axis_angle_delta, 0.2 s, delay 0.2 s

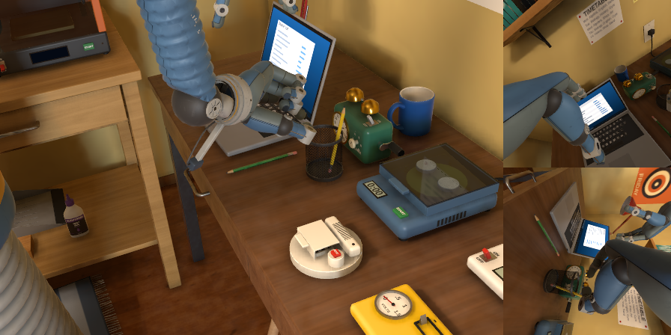R 792 -113 143, 82 -15 -55, 24 97 9, 14, tips 29 46 176, 32 103 178, 10 70 120, -19 65 106. L 809 197 281, 0 0 -100, -100 0 0, 154, tips 26 17 196, 37 -167 198, 7 -168 200, -22 -169 194. Camera 355 -1040 732, 26 79 -56, 93 -37 -9

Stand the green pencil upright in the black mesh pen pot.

right position: -3.5 4.6 -1.1; rotation: -0.15 0.99 0.05 21.4; gripper: 1.4; thumb: 0.0 0.1 0.1; index: 0.0 0.0 0.0; middle: 0.0 0.0 0.0; ring: 0.0 0.0 0.0
left position: 0.0 0.0 -0.1; rotation: 0.02 -0.98 0.20 0.1
